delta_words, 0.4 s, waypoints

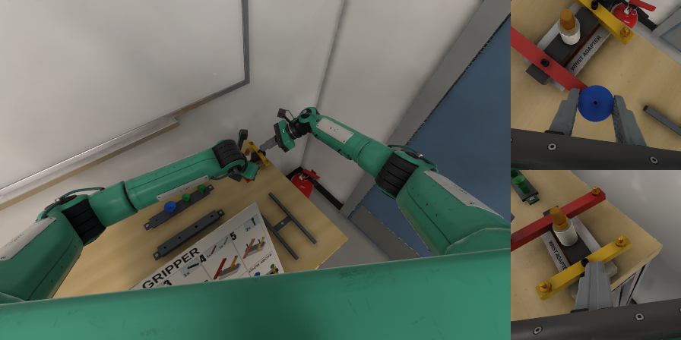R 32 687 595, -79 61 -9, -13 -3 99, 0. L -28 666 460, 21 90 37, 89 -2 -46, 38. Base. Camera 743, 0 82 58, 100 0 0

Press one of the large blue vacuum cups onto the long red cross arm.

R right 2 down 29 near 3 tipnear 1 tipright 3 L left 1 up 1 away 4 tipnear 1 close 11 B500500500
